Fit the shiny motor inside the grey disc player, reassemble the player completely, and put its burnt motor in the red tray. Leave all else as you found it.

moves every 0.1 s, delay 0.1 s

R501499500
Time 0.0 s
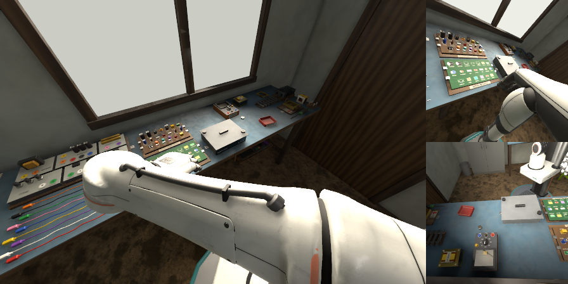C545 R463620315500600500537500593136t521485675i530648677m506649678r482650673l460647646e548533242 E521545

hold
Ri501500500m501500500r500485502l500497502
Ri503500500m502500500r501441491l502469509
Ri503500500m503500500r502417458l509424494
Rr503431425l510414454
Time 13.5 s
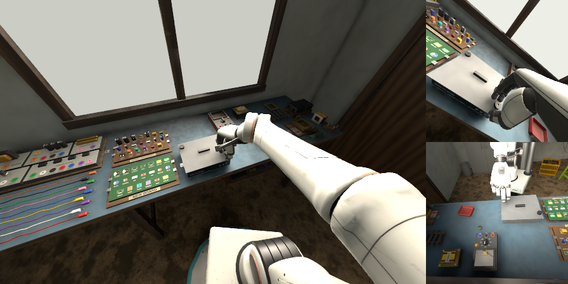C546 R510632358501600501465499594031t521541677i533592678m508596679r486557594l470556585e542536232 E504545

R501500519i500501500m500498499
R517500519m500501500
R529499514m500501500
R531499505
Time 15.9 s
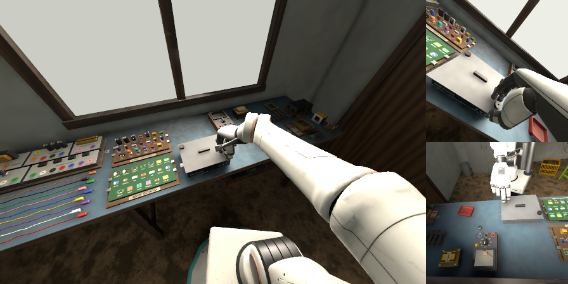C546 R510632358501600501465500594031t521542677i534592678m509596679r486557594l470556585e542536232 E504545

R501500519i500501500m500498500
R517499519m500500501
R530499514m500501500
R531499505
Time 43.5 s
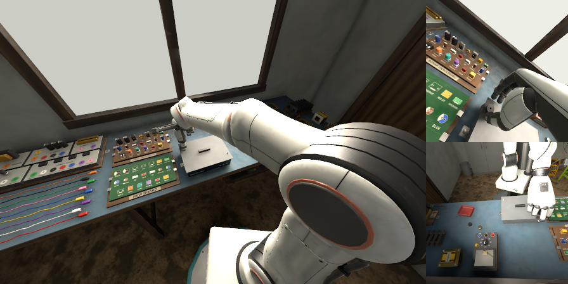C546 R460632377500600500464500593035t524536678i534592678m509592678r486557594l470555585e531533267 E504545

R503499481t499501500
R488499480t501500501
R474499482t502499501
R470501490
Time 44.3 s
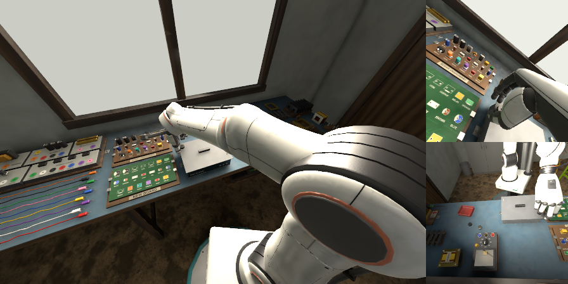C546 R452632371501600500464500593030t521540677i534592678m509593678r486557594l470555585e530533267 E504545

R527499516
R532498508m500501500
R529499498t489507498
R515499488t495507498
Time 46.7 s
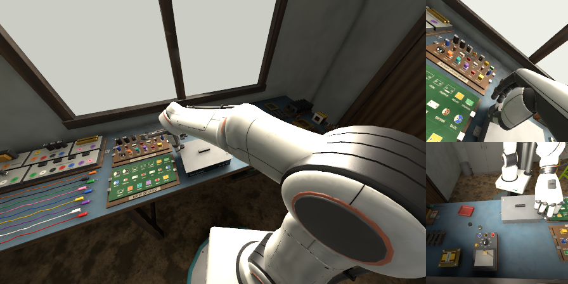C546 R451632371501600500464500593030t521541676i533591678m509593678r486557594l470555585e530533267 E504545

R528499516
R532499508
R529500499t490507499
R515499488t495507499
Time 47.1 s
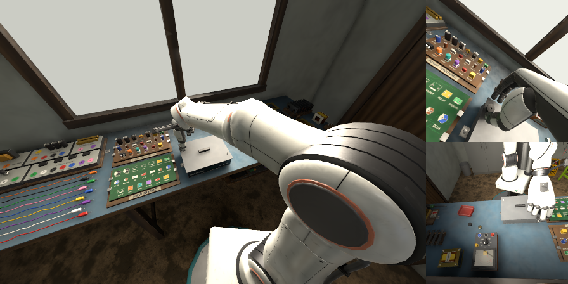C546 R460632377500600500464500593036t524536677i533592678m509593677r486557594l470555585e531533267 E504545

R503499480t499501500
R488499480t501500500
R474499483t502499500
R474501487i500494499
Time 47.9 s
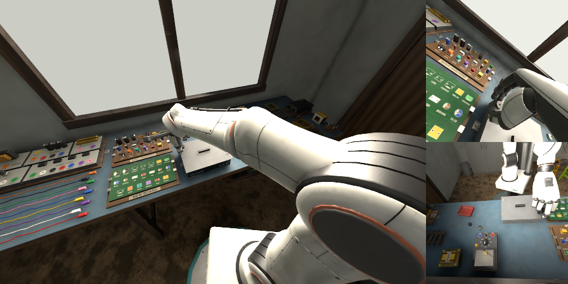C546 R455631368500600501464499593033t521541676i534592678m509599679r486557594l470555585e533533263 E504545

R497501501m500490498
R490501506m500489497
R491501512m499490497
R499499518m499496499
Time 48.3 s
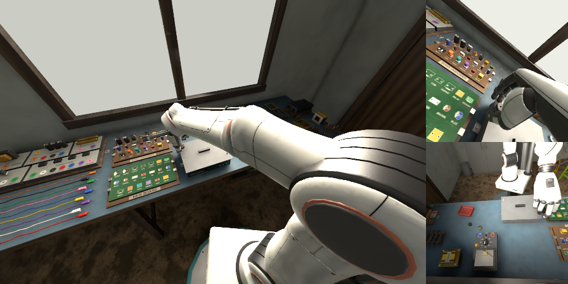C546 R453632369500600500464500593029t521541676i534592678m509591678r486557594l470555585e531533265 E504545

R513499519m500503501
R527499516m500505502
R532499508m500505501
R526500498t495509499
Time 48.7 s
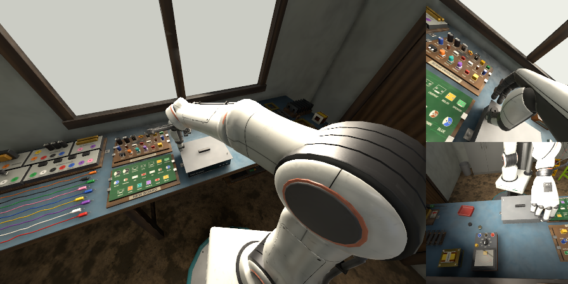C546 R457632376500600499464501593037t525533678i534592678m509590677r486557594l470555585e530533268 E504545

R514500488
R503499481t500501500
R489499480t501499500
R474499483
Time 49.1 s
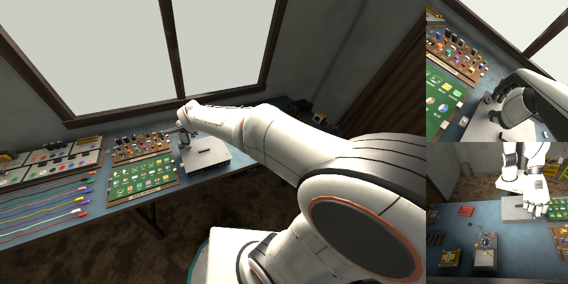C546 R463632372500600500464500593030t521541677i534593678m509593678r486557594l470555585e534533262 E504545

R471501490
R476501501i500495499
R487500511i500499500m500495499
R499499518
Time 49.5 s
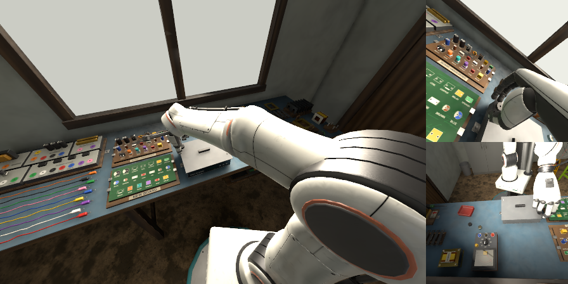C546 R453632369500600501464499593031t521540677i534592678m509594678r486557594l470555585e531533265 E504545

R514499519i500501500
R527499516m500501500
R530499508
R522500498t494510498
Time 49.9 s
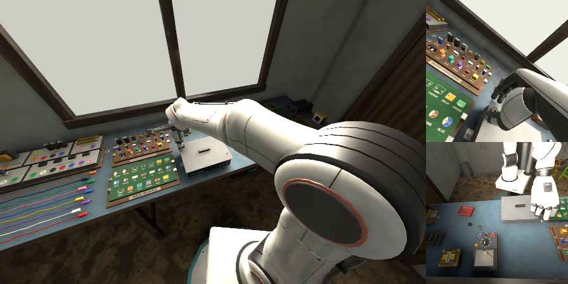C546 R457632376500600499464501593039t526532678i534592678m509592678r486557594l470555585e530533268 E504545

R507499490
R493498489t500501500
R488499492
R491499495
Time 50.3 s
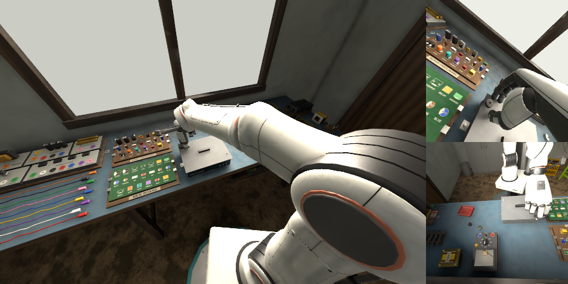C546 R460632374500600500464499593030t520541676i534593678m509593678r486557594l470555585e533533265 E504545

R496499497
hold
hold
Rt500501500
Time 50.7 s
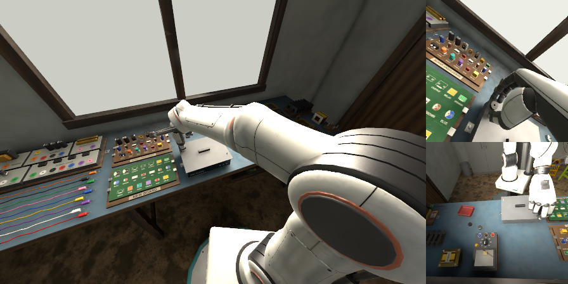C546 R458632373500600500464500593031t521541677i534593678m509593678r486557594l470555585e532533265 E504545

Rt500505500i500495500m500496500
hold
Rt500505500i500495500m500496500
Rt500505500i500495500m500495500
Rt500499500i500495500
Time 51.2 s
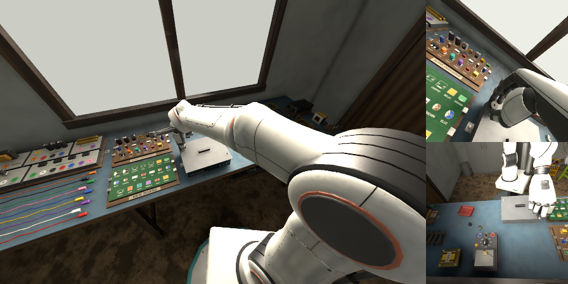C546 R458632373500600500464500593022t521545677i534588678m509589678r486557594l470555585e532533265 E504545

Rt500499500i500495500m500495500
Ri500500499m500495500
Rm500495500
Ri500501500m500495500
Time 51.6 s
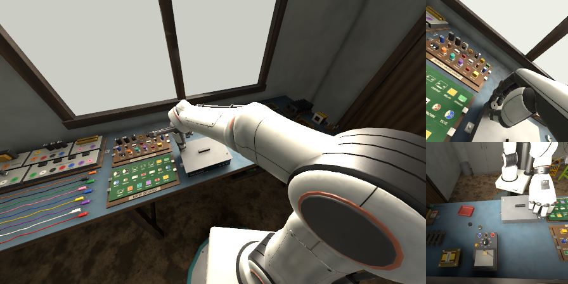C546 R458632373500600500464500593019t521544677i534584678m509583678r486557594l470555585e532533265 E504545

Rt500504499m501500500
Rt500508498i499498500m500499499r500500498l501501498
Rr500500496l501501496
Rt501506499i499497499m500497499r500500496
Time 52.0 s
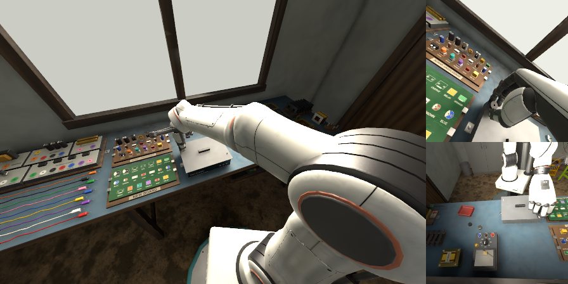C546 R458632373500600500464500593017t521545677i534585678m509582678r486557594l470555585e532533265 E504545

Rt501506498m500496498r500500496l501501496
Rt501508498i499496499r500500496l501501496
Rr500500496
Rr500501496l500501497
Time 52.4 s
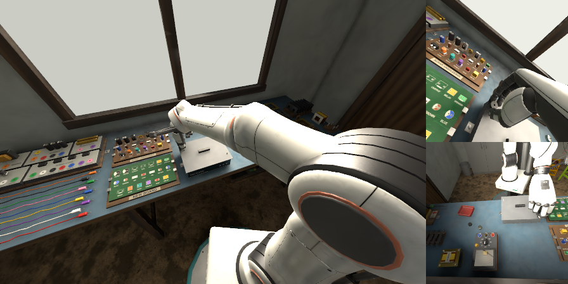C546 R458632373500600500464500593015t521546676i533585678m509581677r486557588l470557579e532533265 E504545

R500496500r500501496l500501497
R500493500r499501496l500501497
R501489499r499501496l500501497
R501485499
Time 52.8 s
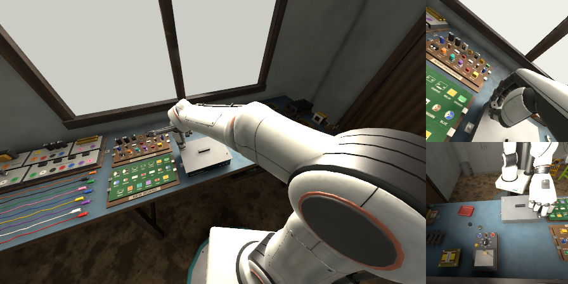C546 R458631373500600500464500593015t521546676i533585678m509581677r486558583l470558575e532533265 E504545

R506485502t500508498r500502498l500501498
R513487506
R521490510
R525494512i500496498r499502499
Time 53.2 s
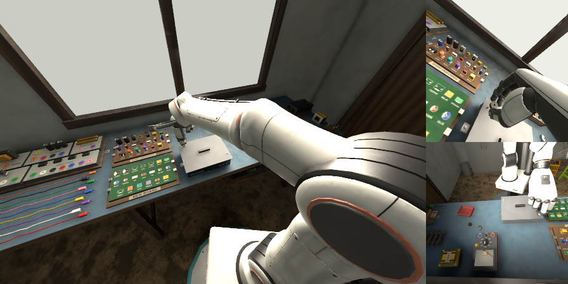C546 R460625374500600500464500593015t521546676i533585678m509581677r486559580l469559573e534533263 E504545

R530496515t500509497i500495498m500496498
R534497517t500511497
R538498519t500512497i499495499m499495498
R540499520
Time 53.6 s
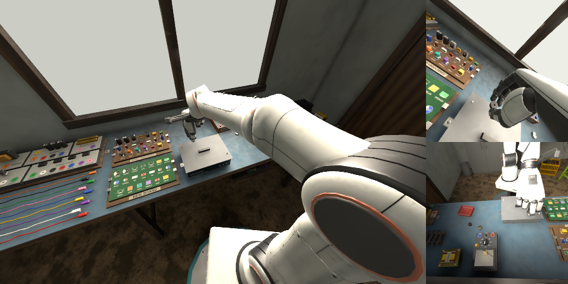C546 R472623381500600500464500593015t521547676i534585678m509581677r485561579l469559572e535533263 E504545

R544499522t501511497i499494498
R546499522
R546500523
R547500524
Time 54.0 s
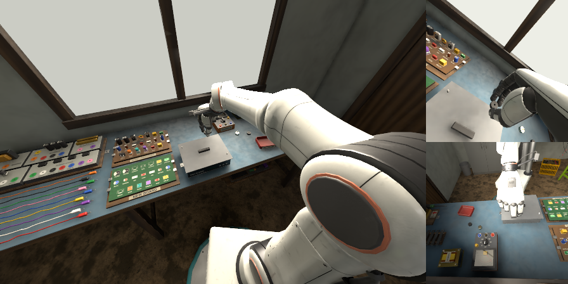C546 R491623390499600500464500593014t521547676i534585678m508581677r485561579l469559572e536533265 E504545

R547499523501500499500
R547499523
R548499524
R547500523
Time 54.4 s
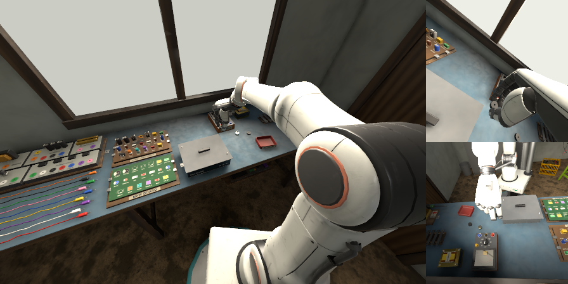C546 R511623401499600500464500593014t521547676i534585678m508581677r485561579l469559572e537534272 E504545

R547500523
R547500523
R547500523
R546501523
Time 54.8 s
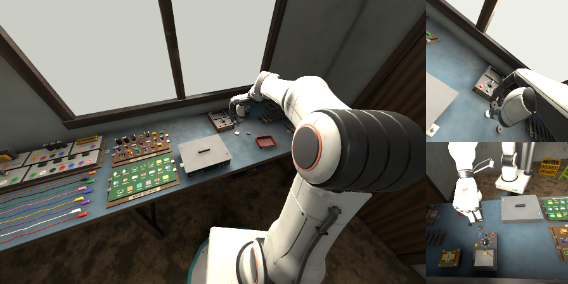C546 R532623412499600500464500593014t521547676i534585678m508581677r485561579l469559572e540536282 E504545

R545508522
R542517520
R534526516
R524531511
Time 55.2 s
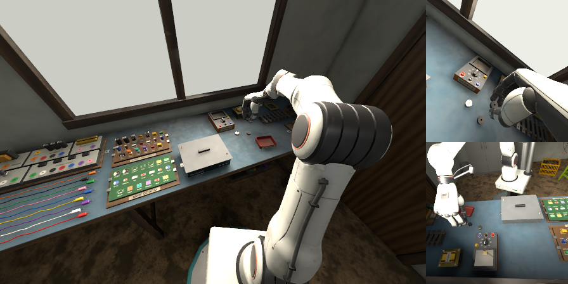C546 R551627422499600500464500593014t521547676i534585678m508581677r485561579l469559572e547541294 E504545

R514531506
R507529503
R502524501
R501518500
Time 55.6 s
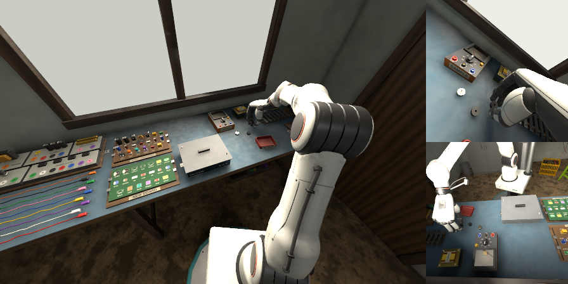C546 R559641426499600500464500593014t521547676i534585678m508581677r485561579l469559572e551546301 E504545

R500509499t500509497
R500503499t500507499i499496499m500497499
hold
Rt500508498
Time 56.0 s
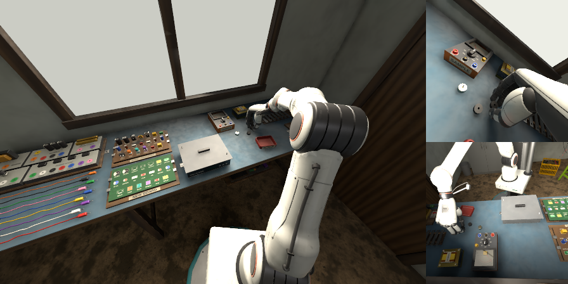C546 R559646426499600500464500593015t521547676i534584678m508581677r485561579l469559572e551547303 E504545

hold
hold
R499499499
R498499498
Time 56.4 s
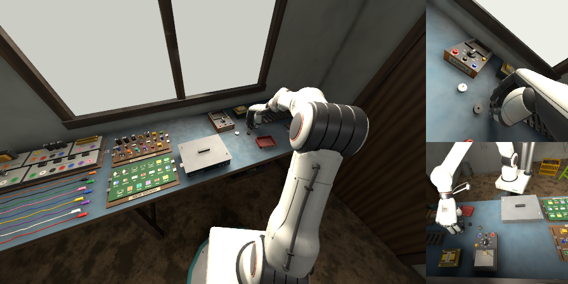C546 R559646426500600500464500593015t521547676i534585678m508581678r485561579l469559572e551546303 E504545

hold
hold
hold
R500500500
R501502500
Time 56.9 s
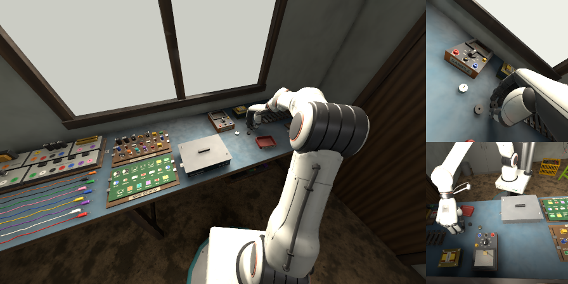C546 R558646426500600500464500593015t521547676i534585678m508581678r485561579l469559572e551546303 E504545

R501502499
R500502499
R500501499
R500502499
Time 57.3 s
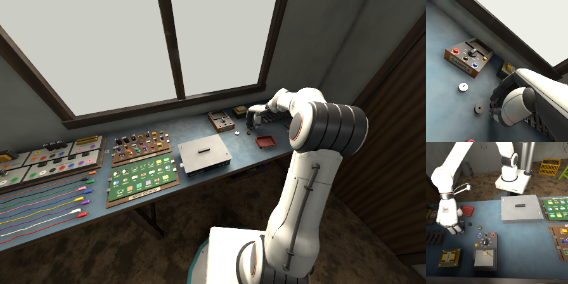C546 R559647426500600500464500593015t521547676i534585678m508581678r485561579l469559572e551547303 E504545

R500499499
hold
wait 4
Rt501506499i499496499
R500498500t500502500i500499500m500499500
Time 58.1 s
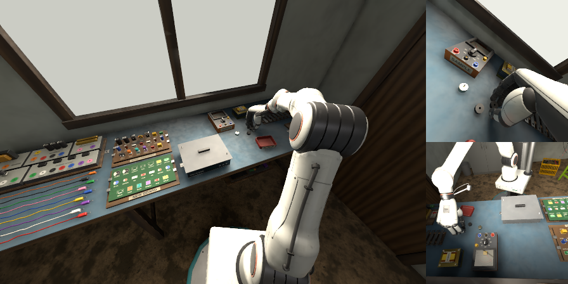C546 R558647426500600500464500593015t521547676i534585678m508581678r485561579l469559572e551547303 E504545

Rt500499500i500501500m500501500
hold
Rt500499500i500502500m500502500
R500498499t500498500i500503500m500503500
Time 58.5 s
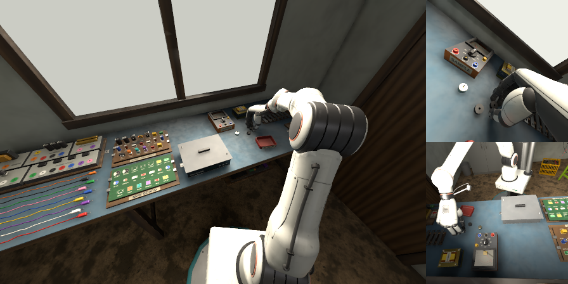C546 R558647426500600500464500593018t521545677i534586678m508582678r485561579l469559572e551547303 E504545

R500491499t500495500i500505500m500507500r500499501l500499501
R499482498t500495500i500505500m500509500r500500505l501497504
R493476492t501497500r500498505l500498504
R484474486r500498510l501498508
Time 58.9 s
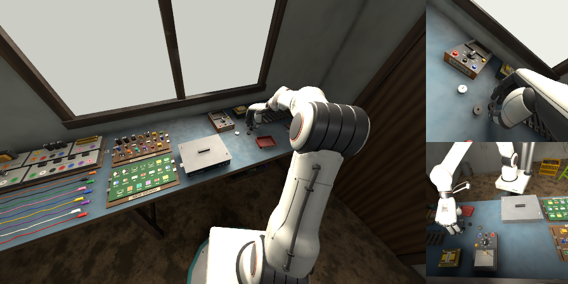C546 R558643426500600501464499593028t521541677i534591678m508589678r486560581l469558574e550546302 E504545

R474475478m501501500l501500505
R466479473499500500500r500499507l501500503
R461482469l501500502
R461485468l500500502
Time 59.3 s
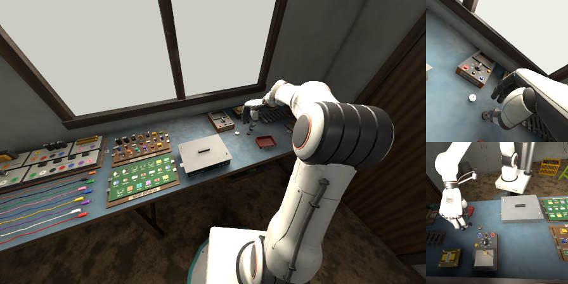C546 R548633417500600501464499593031t521540677i534592678m509593678r486558591l469557581e545539291 E504545

R461488467r500500501l500500502
R460490467l500500502
R460491467
R460491467l501499501
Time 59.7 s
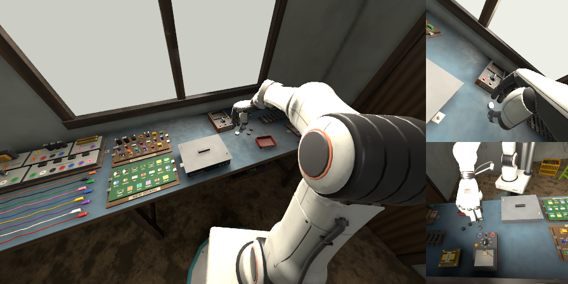C546 R530628403500600501464499593031t521540677i534592678m509593678r486557593l469556583e540534275 E504545

R460492467l501499501
R460493467
R459494467
R460495467
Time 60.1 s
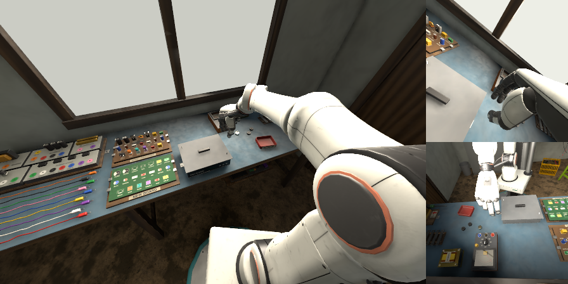C546 R513625389500600501464500593031t521540677i534592678m509593678r486557593l470555585e538532260 E504545

R463495469
R466496472
R471497476
R477498481
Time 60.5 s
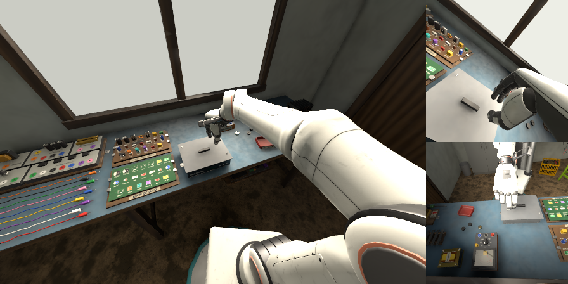C546 R496623375501600501464499593031t521540677i534592678m509593678r486557593l470555585e540533250 E504545

R484500487
R491503492
hold
R500501499
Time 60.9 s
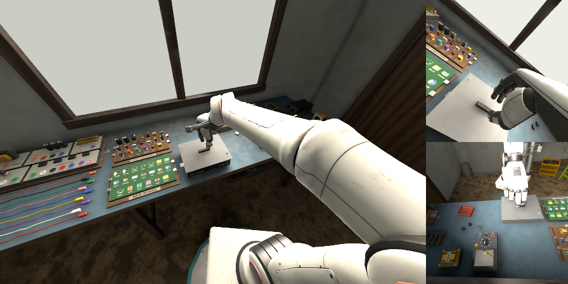C546 R489623369501600501464500593031t521540677i534592678m509593678r486557593l470555585e542533247 E504545

hold
hold
hold
hold
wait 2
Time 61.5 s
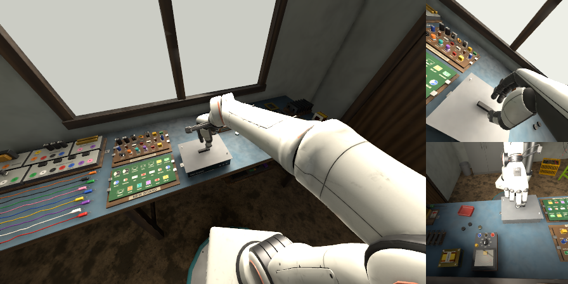C546 R488624369500600500464500593031t521540677i534592678m509593678r486557593l470555585e542533247 E504545

R501500500
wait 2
R501499500
R500500500t500503500i499498500m500497500
R497504498t500507498i499496499m500497499r500500499l500500499
R493509495t500502500i500498500m500498500r500500501l501500500
R493512496l501500500
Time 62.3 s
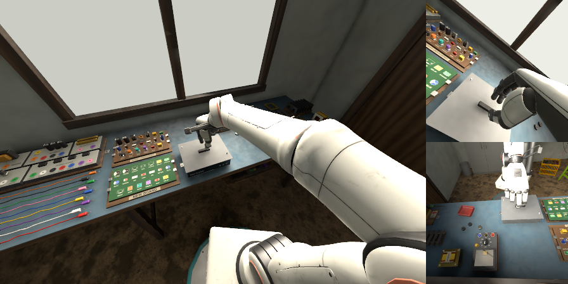C546 R487625368500600500464500593024t522545676i533590678m509590678r486557593l470555584e542533248 E504545

R495512497r500500501l500500501
R499512498
R501510499
R501507500
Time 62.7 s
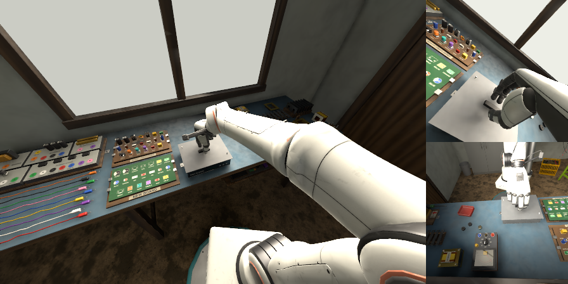C546 R486631367500600500464500593026t521543677i534590678m509590678r486557594l470555585e541533249 E504545

R501504500
R501502500
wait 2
Rt500505500i500495500m500495500
hold
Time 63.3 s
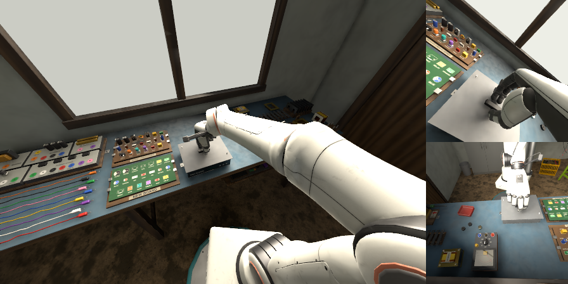C546 R486632368500600500464500593026t521543677i534590678m509590678r486557594l470555585e541533250 E504545

Rt500506500i500494500m500494500
Rt500505500i500494500m500494500
Rt500505500i500494500m500494500
Rt500506500i500494500m500494500
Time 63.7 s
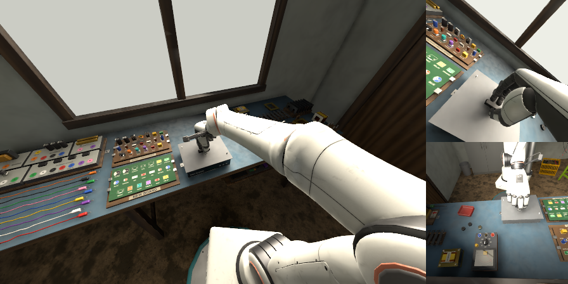C546 R486632368500600500464500593014t521548677i534583678m509583678r486557594l470555585e541533250 E504545

Rt500502499i499498499m500498499
Rt501511496i498495497m499495497r500500498l501500498
Rt502520493i498491496m499491495r500500496l501501496
Rt503526491i498487495m499488494r500500496
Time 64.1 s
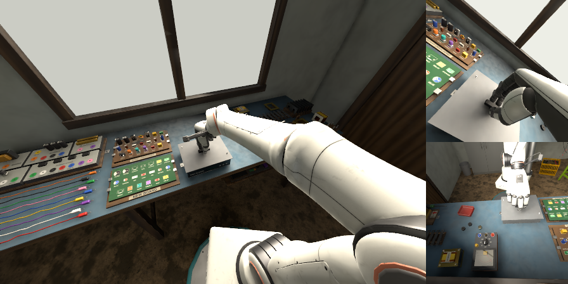C546 R486632368500600500464500593010t521549677i534581678m509581678r486557594l470555585e541533250 E504545

Rr500500496l501501496
Rt502524491r500500496l501501496
Rr500500496
Rr500501496l500501497
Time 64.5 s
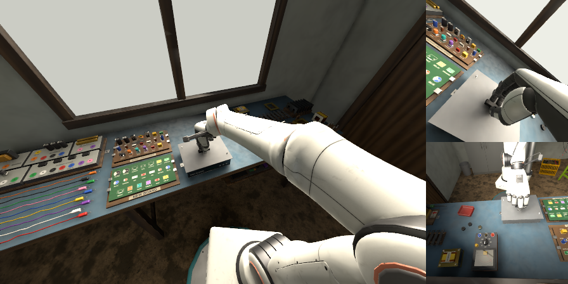C546 R486632368500600500464500593008t522551676i534581678m509581678r486557588l470557579e541533250 E504545

R500500499r500501496l500501497
hold
Rr500501496l500501497
R501498500
